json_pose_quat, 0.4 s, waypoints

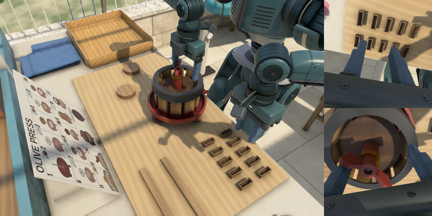R 378 6 218, 1 0 -100, -14 99 0, 88. L 398 309 224, 0 1 -100, -1 -100 -1, 36. Base. Camera 768 524 694, -35 -61 -71, -86 51 -1
{"right": {"position": [0.378, 0.006, 0.218], "rotation": [0.006, -0.072, 0.997, -0.002], "gripper": 0.088}, "left": {"position": [0.398, 0.309, 0.224], "rotation": [0.003, -1.000, 0.003, 0.002], "gripper": 0.036}, "base": [0.000, 0.000, 0.000]}

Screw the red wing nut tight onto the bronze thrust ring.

{"right": {"position": [0.396, -0.013, 0.211], "rotation": [0.002, -0.077, 0.997, 0.000], "gripper": 0.054}}
